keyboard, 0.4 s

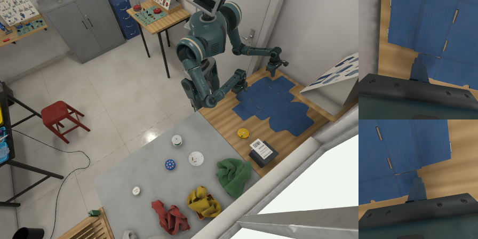R 342 1069 809, 12 98 -17, -84 1 -54, 0. L 638 1063 995, 22 97 -11, -83 12 -55, 0. Base. Camera 1116, -9 86 51, 99 11 0

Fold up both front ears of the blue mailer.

R> a4 f15 s10 i2 j2 L> d13 f20 w7 i2 j3
